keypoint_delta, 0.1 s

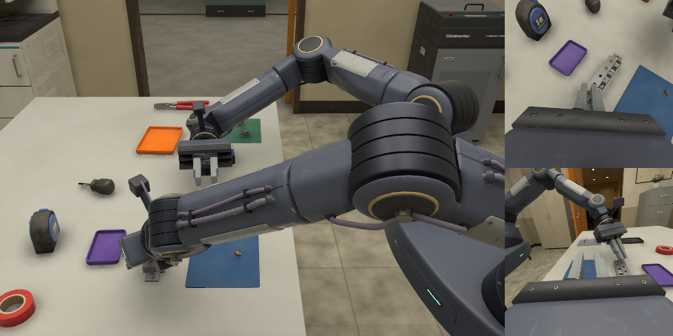R -89 475 733, 11 -1 -99, -99 1 -11, 19. L -183 543 600, -36 73 59, 85 -1 53, 7. Camera 585, 0 53 85, 100 0 0

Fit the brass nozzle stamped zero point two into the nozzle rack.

R500500500500500500500500500 L500503501494500496505500503
